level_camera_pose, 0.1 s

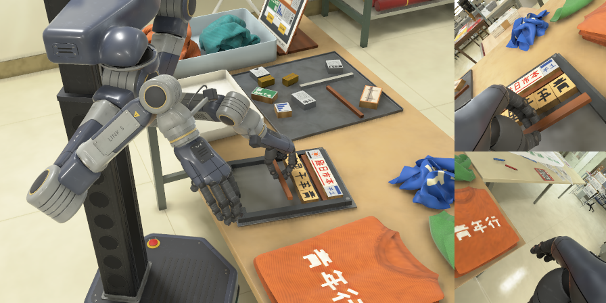R -54 797 910, 0 100 0, 72 0 -69, 96, tips 15 -12 123, 21 106 124, 4 106 125, -13 107 122, -28 104 102. L 102 1014 1254, 2 100 -7, -98 1 -22, 7, tips 15 -35 124, 24 -57 126, 7 -58 125, -10 -43 56, -22 -42 51. Base. Camera 1063, -2 60 80, 100 4 0
R486699478500600500572500431096t500500500i500500500m500500500r500500500l500500500 L526754564502600493402501478007t500500500i500500500m500500500r500500500l500500500 B500500500

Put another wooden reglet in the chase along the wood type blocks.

L525757564502600492402500478000t501488497i499507498m500505498l501501501
